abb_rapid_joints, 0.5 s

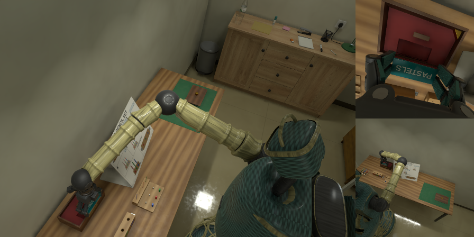R joints 107 5 63 82 113 68 70, 765 176 106, -2 0 -100, -2 -100 0, 95. Torso joints 606. Base. Camera 351 550 1315, 14 -65 -74, -93 -34 13
MoveAbsJ [106.7,4.6,62.5,81.7,112.9,68.3,69.6], vmax, fine, tool0;
g_MoveTo 95.2;
Set_torso [606.0];
Set_base [0.0,0.0,0.0];

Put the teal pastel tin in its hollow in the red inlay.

MoveAbsJ [104.0,2.1,61.9,75.7,112.0,67.8,67.1], vmax, fine, tool0;
g_MoveTo 85.9;
Set_base [0.0,0.1,0.0];
